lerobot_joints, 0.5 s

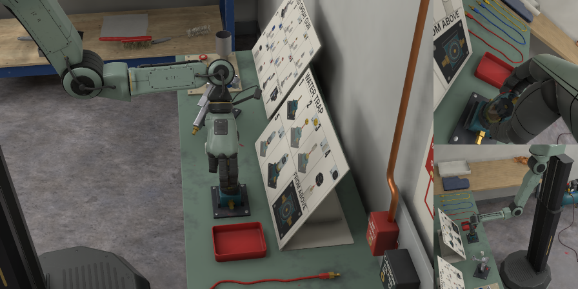R joints 7 13 77 -37 -95 97, 537 -181 111, 1 -1 -100, -27 -96 0, 54, tips 20 20 149, 31 93 150, 8 92 150, -13 48 79. Torso joints 825. Camera 261 -1350 1226, 16 75 -65, 97 -23 -3
{"j1.pos": 6.9, "j2.pos": 13.4, "j3.pos": 77.5, "j4.pos": -36.9, "j5.pos": -95.5, "j6.pos": 97.1, "grip.pos": 47, "thumb_x.pos": 19.6, "thumb_y.pos": 19.8, "thumb_z.pos": 148.8, "index_x.pos": 30.9, "index_y.pos": 92.7, "index_z.pos": 150.3, "middle_x.pos": 8.3, "middle_y.pos": 92.3, "middle_z.pos": 149.8, "ring_x.pos": -13.4, "ring_y.pos": 48.4, "ring_z.pos": 79.4, "t1.pos": 824.8}

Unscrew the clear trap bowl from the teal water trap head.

{"j1.pos": 11.4, "j2.pos": 30.6, "j3.pos": 50.9, "j4.pos": -22.3, "j5.pos": -111.2, "j6.pos": 141.1, "grip.pos": 47, "thumb_x.pos": 19.6, "thumb_y.pos": 19.3, "thumb_z.pos": 148.8, "index_x.pos": 30.9, "index_y.pos": 92.7, "index_z.pos": 150.3, "middle_x.pos": 8.3, "middle_y.pos": 92.3, "middle_z.pos": 149.8, "ring_x.pos": -13.4, "ring_y.pos": 48.0, "ring_z.pos": 79.1, "t1.pos": 824.9}
